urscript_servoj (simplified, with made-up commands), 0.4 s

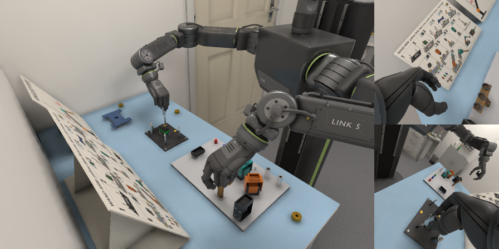R joints 94 40 -98 82 129 -74 -77, 515 -128 90, 0 -1 -100, -38 93 -1, 3, tips 13 28 105, 13 49 105, 6 37 54, -8 35 49, -18 34 44. L joints 130 82 -123 123 73 -65 44, 474 338 153, 0 1 -100, -100 1 0, 33, tips 13 -16 104, 20 -62 105, 6 -62 106, -8 -34 55, -18 -33 50. Torso joints 570. Base. Camera 634 656 557, -21 -79 -57, -96 29 -4
right: servoj([1.6351, 0.6926, -1.7082, 1.4273, 2.2562, -1.2966, -1.3483])
right: rq_move(246)
right: set_thumb([0.013, 0.028, 0.105])
right: set_index([0.013, 0.049, 0.105])
right: set_middle([0.006, 0.037, 0.054])
right: set_ring([-0.008, 0.035, 0.049])
right: set_little([-0.018, 0.034, 0.044])
left: servoj([2.2690, 1.4323, -2.1424, 2.1406, 1.2762, -1.1357, 0.7646])
left: rq_move(152)
left: set_thumb([0.013, -0.016, 0.104])
left: set_index([0.020, -0.062, 0.105])
left: set_middle([0.006, -0.062, 0.106])
left: set_ring([-0.008, -0.034, 0.055])
left: set_little([-0.018, -0.033, 0.050])
set_torso([0.570])
set_base([0.000, 0.000, 0.0000])

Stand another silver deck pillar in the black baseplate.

right: servoj([1.6181, 0.6943, -1.7112, 1.4362, 2.2419, -1.2751, -1.3529])
right: rq_move(254)
right: set_thumb([0.014, 0.036, 0.102])
right: set_index([0.014, 0.042, 0.103])
right: set_middle([0.006, 0.037, 0.055])
right: set_ring([-0.008, 0.035, 0.048])
right: set_little([-0.017, 0.034, 0.044])
left: set_index([0.019, -0.062, 0.106])
left: set_ring([-0.008, -0.034, 0.056])
left: set_little([-0.018, -0.033, 0.049])
set_base([0.000, 0.000, -0.0003])
